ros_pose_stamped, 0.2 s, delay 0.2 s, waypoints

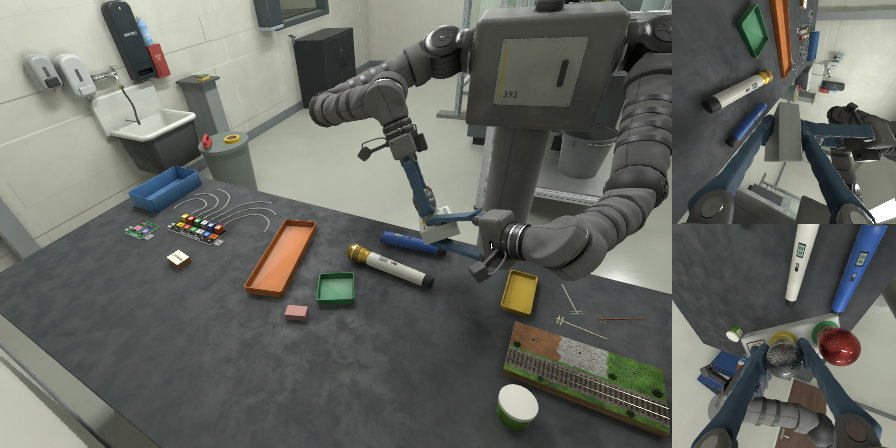R 492 -178 204, 29 44 -85, -91 -15 -38, 42. L 544 -142 180, -40 -84 -36, -21 -30 93, 30. Camera 1146 -48 661, -70 -39 -60, -41 91 -11
right_pose: {position: {x: 0.4918, y: -0.1783, z: 0.2042}, orientation: {x: -0.758, y: 0.594, z: 0.023, w: 0.270}}
right_gripper: {position: 0.0416}
left_pose: {position: {x: 0.5444, y: -0.1418, z: 0.1805}, orientation: {x: 0.800, y: -0.205, z: -0.111, w: 0.553}}
left_gripper: {position: 0.0298}

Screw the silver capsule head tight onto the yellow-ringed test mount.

right_pose: {position: {x: 0.4914, y: -0.1784, z: 0.2047}, orientation: {x: -0.930, y: 0.245, z: -0.087, w: 0.259}}
right_gripper: {position: 0.0537}
left_pose: {position: {x: 0.5440, y: -0.1407, z: 0.1816}, orientation: {x: 0.798, y: -0.206, z: -0.115, w: 0.555}}
left_gripper: {position: 0.0193}
